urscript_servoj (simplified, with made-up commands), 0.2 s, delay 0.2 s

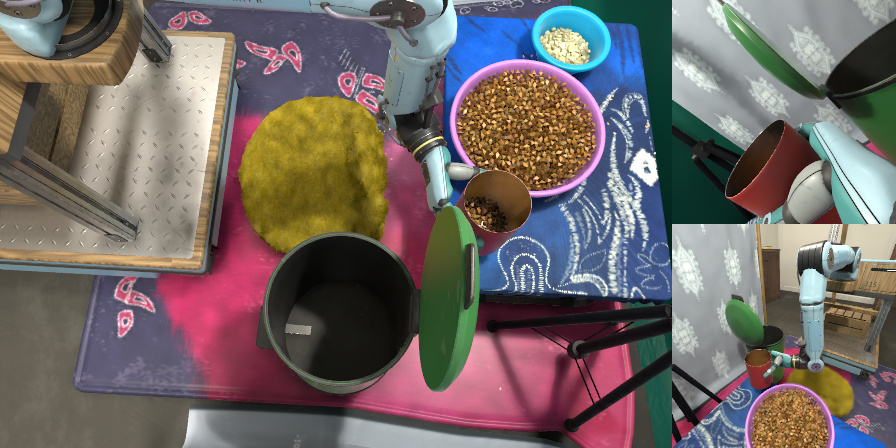R joints 3 84 10 97 58 -93 81, 893 -201 377, 92 -39 -11, -39 -92 0, 96, tips 14 -10 123, 20 108 122, 4 105 125, -13 106 121, -28 106 101. Torso joints 275. Camera 665 -537 1235, -3 33 -94, 100 6 -1
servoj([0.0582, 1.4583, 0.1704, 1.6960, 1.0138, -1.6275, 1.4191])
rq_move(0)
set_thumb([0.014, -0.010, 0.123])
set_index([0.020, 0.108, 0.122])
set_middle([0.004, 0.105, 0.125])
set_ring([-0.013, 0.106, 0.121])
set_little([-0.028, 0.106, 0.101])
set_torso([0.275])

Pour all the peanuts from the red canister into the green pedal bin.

servoj([-0.0348, 1.4056, 0.2159, 1.9202, 1.1925, -1.7457, 1.5834])
rq_move(25)
set_thumb([0.013, 0.011, 0.126])
set_index([0.020, 0.095, 0.126])
set_middle([0.004, 0.091, 0.126])
set_ring([-0.012, 0.097, 0.123])
set_little([-0.028, 0.105, 0.101])
set_torso([0.272])
